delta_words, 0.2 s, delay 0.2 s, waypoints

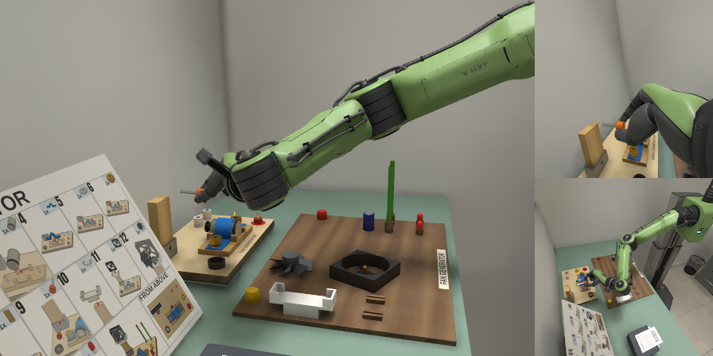R -123 260 861, -65 61 46, 28 -38 88, 6, tips 16 31 124, 16 59 126, 7 44 65, -10 42 58. Base. Camera 428, -1 27 96, 100 3 0

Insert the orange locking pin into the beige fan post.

R down 27 near 1 close 6t501506498i501493498m500500500r500500500 B500500500
